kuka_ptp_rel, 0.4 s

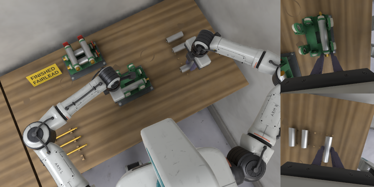R joints 108 49 -119 94 -80 74 -58, 493 -293 68, 0 -1 -100, -99 -15 0, 29. L joints 90 25 -94 93 89 -86 -13, 468 83 67, 0 0 -100, -99 -15 0, 30. Torso joints 376. Base. Camera 187 57 1128, 23 -7 -97, -32 -95 -1

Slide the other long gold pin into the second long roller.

R: PTP_REL {A1 1.25, A2 -12.99, A3 2.88, A4 -3.06, A5 4.41, A6 2.01, A7 8.93}
R: GRIP(0.0)
L: PTP_REL {A1 1.70, A2 1.66, A3 1.31, A4 1.37, A5 1.87, A6 -1.66, A7 -0.41}
L: GRIP(32.8)
